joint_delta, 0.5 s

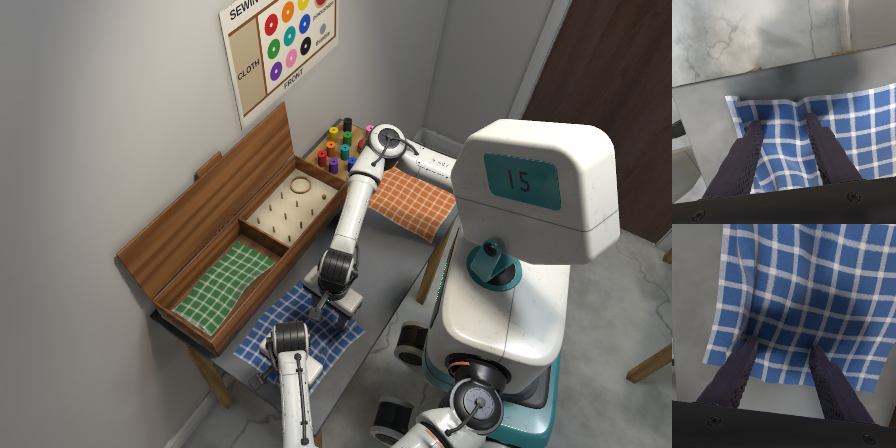R joints 105 1 -101 97 -80 79 19, 373 62 16, 7 -1 -100, 96 -28 7, 60. L joints 95 58 -91 121 91 -89 -43, 401 231 16, 7 -2 -100, 96 -27 7, 50. Torso joints 206. Base. Camera 202 528 1107, 19 -55 -81, -94 -34 1

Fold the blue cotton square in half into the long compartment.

R508509519486528518486501 L515467513454532468492501 B500500500
